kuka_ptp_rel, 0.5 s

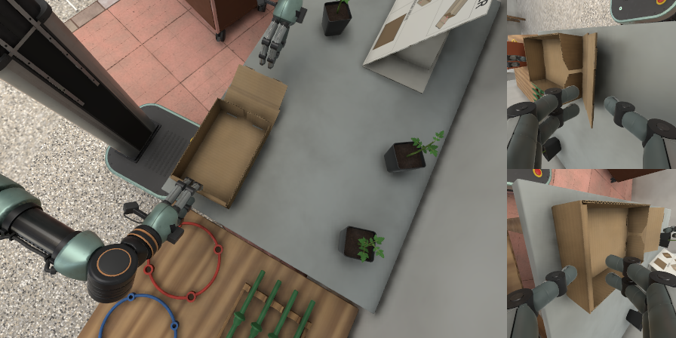R joints 6 9 78 56 -88 -95, 449 -129 86, 0 73 -68, 0 68 73, 32, tips 0 -25 145, 12 24 146, -12 24 146. L joints 9 26 73 70 -91 -100, 453 266 107, 0 -71 -71, 1 71 -71, 28, tips 0 23 145, 12 -22 147, -12 -21 146. Torso joints 846. Base. Camera 623 -141 684, -12 22 -97, 88 47 -1

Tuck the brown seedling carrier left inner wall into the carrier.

R: PTP_REL {A1 1.96, A2 1.31, A3 -7.38, A4 8.07, A5 0.66, A6 -5.44}
R: GRIP(22.0)
R: SET_thumb({thumb_x 0.0, thumb_y 3.8, thumb_z 0.0})
R: SET_index({index_x 0.0, index_y -4.1, index_z 0.0})
R: SET_middle({middle_x 0.0, middle_y -4.5, middle_z 0.1})
L: PTP_REL {A1 0.62, A2 0.21, A3 -2.86, A4 0.08, A5 0.46, A6 -2.27}
L: GRIP(27.8)
